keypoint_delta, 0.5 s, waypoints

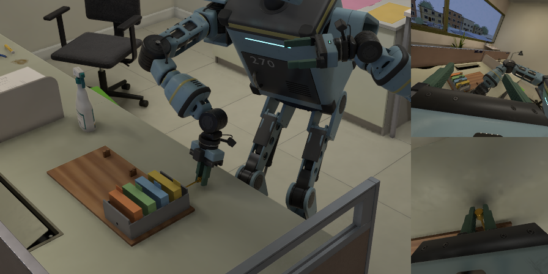R -61 1139 1584, -22 96 -19, 65 0 -76, 17. L 204 680 1524, -100 7 3, 2 -8 100, 110. Base. Camera 1164, -2 52 85, 100 4 0

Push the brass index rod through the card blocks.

R482500484504500493492500506 L499500499 B500500500
